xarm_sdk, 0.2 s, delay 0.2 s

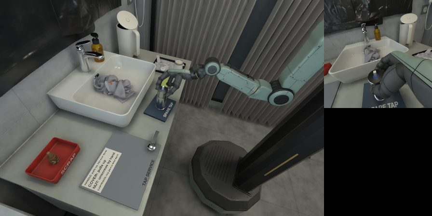R 580 216 131, 22 66 -72, 95 -32 0, 45, tips 20 24 148, 32 88 150, 8 88 149, -14 51 68. Base. Camera 319 791 684, 27 -62 -74, -86 -50 10
arm.set_servo_cartesian([579.8, 215.7, 131.3, -180.0, -43.9, 71.2])
arm.set_gripper_position(334)
arm.move_thumb(19.7, 23.5, 148.2)
arm.move_index(31.8, 87.5, 149.8)
arm.move_middle(7.8, 88.2, 149.3)
arm.move_ring(-13.5, 51.4, 67.9)
base.move(0.0, 0.0, 0.0)

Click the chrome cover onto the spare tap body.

arm.set_servo_cartesian([579.3, 215.3, 111.5, -179.9, -43.9, 71.1])
arm.set_gripper_position(221)
arm.move_thumb(24.5, 73.3, 129.2)
arm.move_index(28.1, 60.7, 142.8)
arm.move_middle(6.7, 62.3, 140.5)
arm.move_ring(-13.5, 51.4, 67.0)
